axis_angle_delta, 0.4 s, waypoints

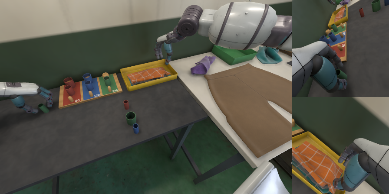R 718 -461 128, 0 0 -100, 100 0 0, 52, tips 21 22 153, 30 94 154, 6 94 154. L 791 192 44, 0 -1 -100, -20 98 -1, 38, tips 21 -29 153, 29 -87 154, 6 -87 155. Head -32 49. Camera 219 -41 529, 56 -35 -75, -52 -85 0

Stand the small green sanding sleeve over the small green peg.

right position: 0.0 0.0 0.0; gripper: 5.2; thumb: 0.0 0.0 0.0; index: 0.0 0.0 0.0; middle: 0.0 -0.1 0.0
left position: 0.0 0.0 0.0; gripper: 2.6; thumb: 0.0 -0.5 0.0; index: 0.0 0.7 0.0; middle: 0.0 0.9 0.0
